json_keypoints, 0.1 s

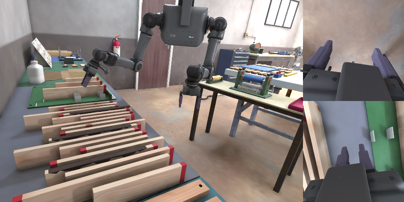R 407 -609 155, 24 -40 -88, -85 -52 0, 26. L 460 53 96, 0 0 -100, 0 -100 0, 94. Base. Camera 1475 -131 489, -93 -4 -35, -7 99 7
{"right": {"points": [377.9, -560.9, 261.3, 426.7, -597.4, 155.4, 387.2, -621.4, 155.5]}, "left": {"points": [460.4, 52.9, 215.6, 460.4, -4.1, 95.6, 460.4, 109.9, 95.6]}, "base": [0.0, 0.0, 0.000]}

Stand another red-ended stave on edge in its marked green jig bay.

{"right": {"points": [427.1, -543.9, 256.4, 476.3, -580.0, 150.6, 436.9, -604.1, 150.5]}, "left": {"points": [460.5, 53.0, 215.6, 460.5, -4.0, 95.6, 460.5, 110.0, 95.6]}, "base": [0.1, 0.2, 0.000]}
